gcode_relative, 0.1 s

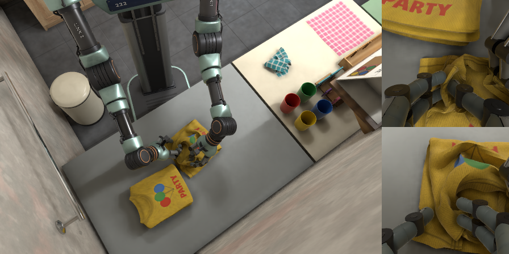R 497 -25 39, -27 60 -75, 88 47 7, 28, tips 0 -23 145, 12 22 147, -12 22 147. L 587 34 45, 21 -53 -82, -93 -37 0, 0, tips 0 10 147, 12 -7 148, -12 -6 148. Base. Camera 826 -60 1197, -31 10 -94, 29 96 1

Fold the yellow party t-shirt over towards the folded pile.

T1 G91 G1 X-1.1 Y-0.6 Z-0.3 A0.0 B0.0 C0.0 S19.3
T1 M100 (thumb) 0.0 2.1 0.0
T1 M100 (index) 0.0 -2.0 0.0
T1 M100 (middle) 0.0 -2.1 0.0
